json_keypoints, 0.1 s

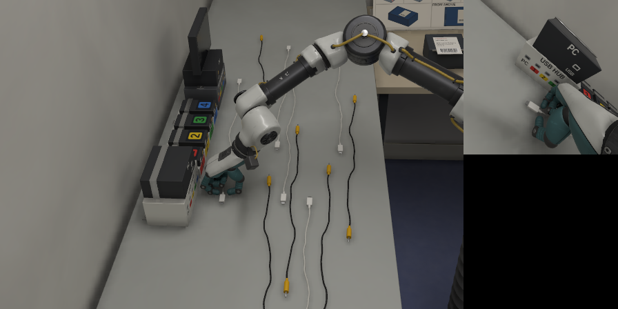R 540 -563 846, 1 2 -100, 80 -61 0, 8, tips 17 31 107, 18 63 107, 6 43 75, -10 40 66, -21 39 60. Base. Camera 1031 400 1815, -38 -69 -62, -84 53 -8
{"arm": {"points": [538.9, -565.2, 965.6, 528.8, -555.0, 845.6, 550.8, -571.8, 845.5], "thumb": [17.1, 30.5, 106.6], "index": [17.7, 63.0, 107.5], "middle": [6.4, 43.4, 74.5], "ring": [-9.7, 40.2, 66.2], "little": [-21.5, 39.1, 59.5]}, "base": [0.0, 0.0, 0.000]}

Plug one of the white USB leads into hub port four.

{"arm": {"points": [538.8, -565.2, 963.6, 531.1, -557.0, 843.7, 547.6, -569.6, 843.6], "thumb": [17.1, 35.4, 106.6], "index": [17.8, 59.1, 108.4], "middle": [7.0, 43.5, 74.4], "little": [-21.3, 39.1, 59.6]}, "base": [0.1, 0.0, 0.000]}
